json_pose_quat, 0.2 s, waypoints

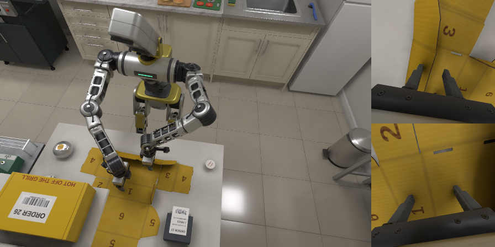R 548 -18 15, 0 0 -100, -100 -5 0, 89. L 451 101 64, 9 1 -100, 99 6 9, 44. Base. Camera 864 328 1118, -55 -8 -83, -19 98 4
{"right": {"position": [0.548, -0.018, 0.015], "rotation": [0.001, -0.724, 0.690, 0.001], "gripper": 0.089}, "left": {"position": [0.451, 0.101, 0.064], "rotation": [0.026, 0.686, 0.726, 0.035], "gripper": 0.044}, "base": [0.000, 0.000, 0.000]}

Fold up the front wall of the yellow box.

{"right": {"position": [0.546, -0.020, 0.003], "rotation": [-0.001, -0.726, 0.688, 0.000], "gripper": 0.090}, "left": {"position": [0.418, 0.106, 0.107], "rotation": [0.011, 0.687, 0.725, 0.049]}}
